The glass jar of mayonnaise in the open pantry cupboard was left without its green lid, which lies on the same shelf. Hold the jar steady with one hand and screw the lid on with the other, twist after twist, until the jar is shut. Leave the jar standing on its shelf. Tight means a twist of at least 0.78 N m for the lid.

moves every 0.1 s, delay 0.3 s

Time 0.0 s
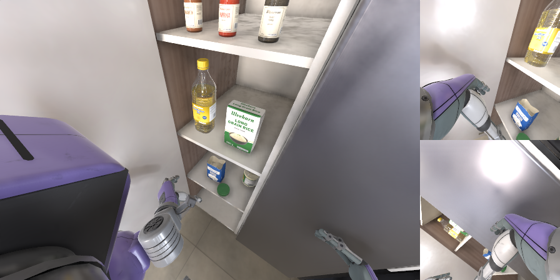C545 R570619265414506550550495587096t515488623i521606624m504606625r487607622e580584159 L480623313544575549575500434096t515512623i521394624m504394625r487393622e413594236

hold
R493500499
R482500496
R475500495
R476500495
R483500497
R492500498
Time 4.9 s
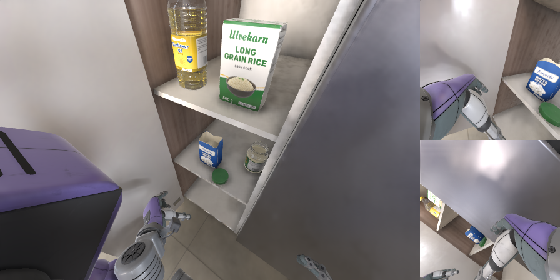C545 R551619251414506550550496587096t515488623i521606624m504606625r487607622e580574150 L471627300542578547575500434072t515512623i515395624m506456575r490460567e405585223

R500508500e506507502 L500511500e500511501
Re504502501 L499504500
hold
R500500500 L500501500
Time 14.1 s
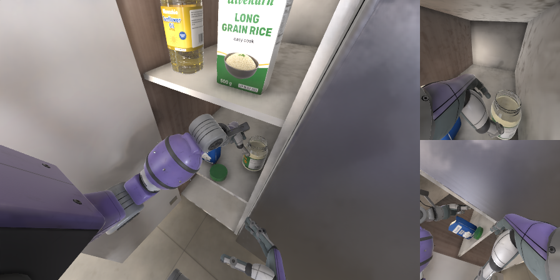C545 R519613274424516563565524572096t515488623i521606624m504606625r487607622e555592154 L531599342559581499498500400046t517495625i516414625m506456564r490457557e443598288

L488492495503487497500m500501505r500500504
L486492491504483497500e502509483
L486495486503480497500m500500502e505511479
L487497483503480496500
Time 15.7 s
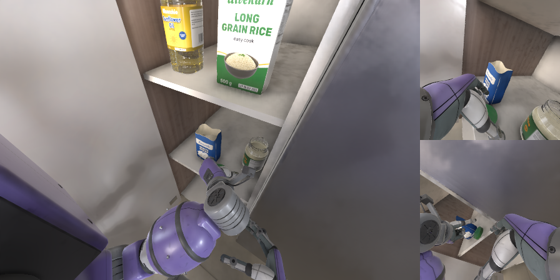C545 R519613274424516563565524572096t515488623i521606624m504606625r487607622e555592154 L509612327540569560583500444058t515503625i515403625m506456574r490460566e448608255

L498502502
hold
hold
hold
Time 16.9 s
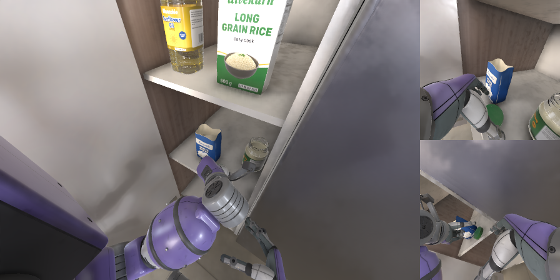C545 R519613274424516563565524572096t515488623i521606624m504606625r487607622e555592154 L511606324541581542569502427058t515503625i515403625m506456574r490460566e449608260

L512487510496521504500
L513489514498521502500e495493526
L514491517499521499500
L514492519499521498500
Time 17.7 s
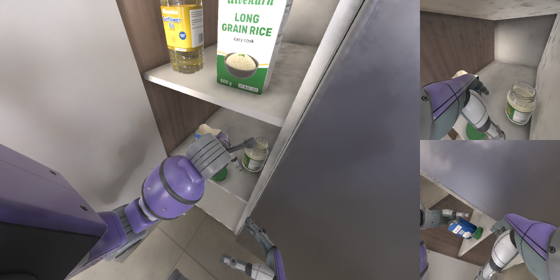C545 R519613274424516563565524572096t515488623i521606624m504606625r487607622e555592154 L522598332551586510519500402058t515503625i515403625m506456574r490460566e446603278

L520495520500519489500
L521494518499518488500
L522493515498517487500e498490517
L522493512498516487500
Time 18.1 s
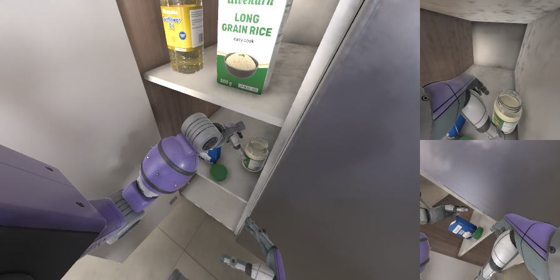C545 R519613274424516563565524572096t515488623i521606624m504606625r487607622e555592154 L530596341561579493490499400058t515503625i515403625m506456574r490460566e444599286

L518494508498513490500
L513496504498508493500
L508498501498504495500
L504499500499502497500
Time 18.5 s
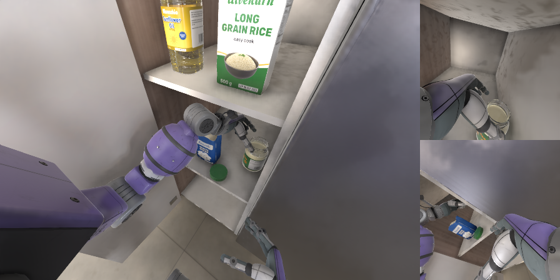C545 R519614274424516563565524572096t515488623i521606624m504606625r487607622e555592154 L539592345570567475466500406058t515503625i515403625m506456574r490460566e444595292

hold
hold
hold
L503505498501496505500
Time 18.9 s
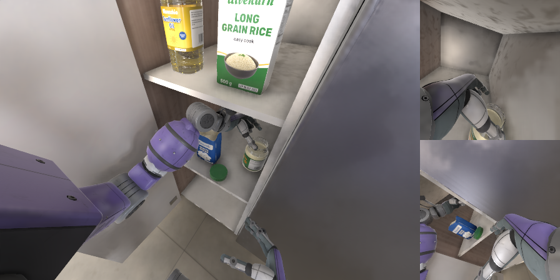C545 R519614274424516563565524572096t515488623i521606624m504606625r487607622e555592154 L541591345572564472464500407058t515503625i515403625m506456574r490460566e445595293

L505509495502491510500
L507511494503488512500
L506511495503486512500t500499500i500503500
L505509497503487511500t500493500i500509500
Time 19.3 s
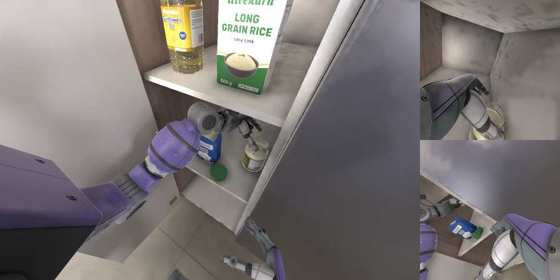C545 R519614274424516563565524572096t515488623i521606624m504606625r487607622e555592154 L542593345569569477469499405058t515503625i515403625m506456574r490460566e447596293

L504506498503489509500t500490500i500512500
L502504500502494506500t500490500i500512500
L501502500t500491499i500510500
L500501500t500491500i500505500
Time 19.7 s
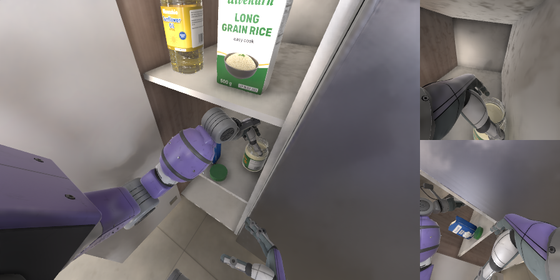C545 R519614274424516563565524572096t515488623i521606624m504606625r487607622e555592154 L544598344560580493488500401045t516495625i515413625m506456574r490460566e454597290

L500501500t500498500i500505500
L500501500t500487499i501516498m500500497r500500498
Lt501476497i502527495r500500497
Lt501473496i502529494m500500497
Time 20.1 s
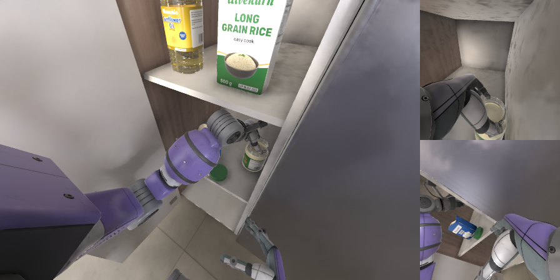C545 R519614274424516563565524572096t515488623i521606624m504606625r487607622e555592154 L544598344559581494489500401040t515492625i515417625m506456574r490460566e455597290

Lt501470495i503531493m500500497r500500497
Lm500500497r500500497
L500501500m500500497
Lm500500497r500499497
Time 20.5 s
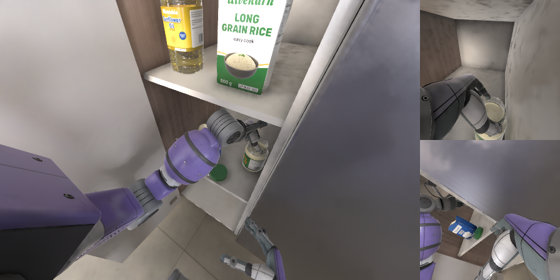C545 R519614274424516563565524572096t515488623i521606624m504606625r487607622e555592154 L544598344559581494489500401038t515490625i515419625m506456570r490460562e455597290

L498498500
L494495499t501471495m500500497r500499497
L486494498
L479495498m500500497r500499498
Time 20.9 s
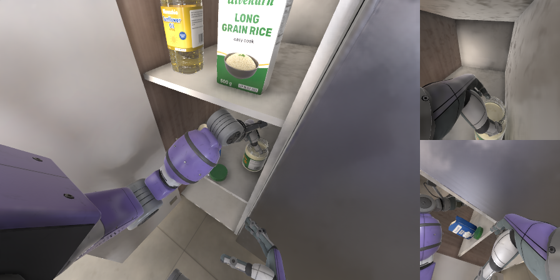C545 R519614274424516563565524572096t515488623i521606624m504606625r487607622e555592154 L544598344559581493489500401038t515490625i515419625m506456567r490459559e455597290

L476498498
L478501497
L484504497t504471495m500499499r500499499
L491506499
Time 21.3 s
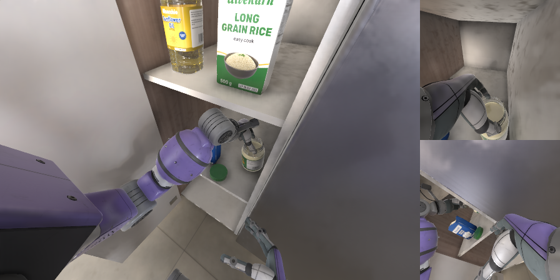C545 R519614274424516563565524572096t515488623i521606624m504606625r487607622e555592154 L535597343559581494489501401038t514490625i515418625m506456563r490458556e449598289

L496506499
hold
L499505499
hold
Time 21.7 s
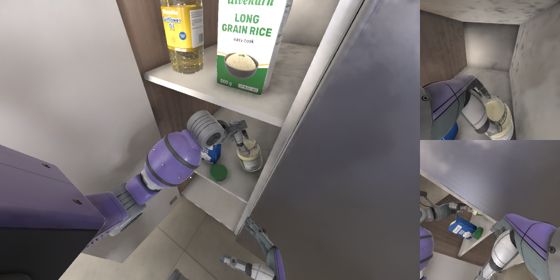C545 R519614274424516563565524572096t515488623i521606624m504606625r487607622e555592154 L532597343560580495489502401038t517490625i516418625m506455563r490457555e444598287

hold
L500505499t499485499i500516498
Lt499500500i500500501
Lt499501500i500499500
